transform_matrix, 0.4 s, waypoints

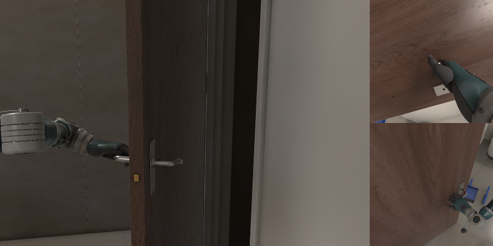R 592 -147 939, 38 -51 -77, 91 3 42, 0, tips 63 96 80, 23 77 102, 5 78 109, -13 71 102, -31 64 89. Camera 458 -1715 1643, 17 93 -33, 98 -18 1
matrix: 0.189 0.907 0.375 0.592 0.859 0.032 -0.511 -0.147 -0.475 0.419 -0.774 0.939; gripper: 0.000; thumb: 0.063 0.096 0.080; index: 0.023 0.077 0.102; middle: 0.005 0.078 0.109; ring: -0.013 0.071 0.102; little: -0.031 0.064 0.089

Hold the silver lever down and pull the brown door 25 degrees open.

matrix: 0.248 0.850 0.466 0.589 0.952 -0.123 -0.282 -0.119 -0.182 0.513 -0.839 0.957; thumb: 0.065 0.095 0.079; index: 0.023 0.085 0.107; middle: 0.005 0.085 0.111; ring: -0.013 0.079 0.106; little: -0.032 0.069 0.092
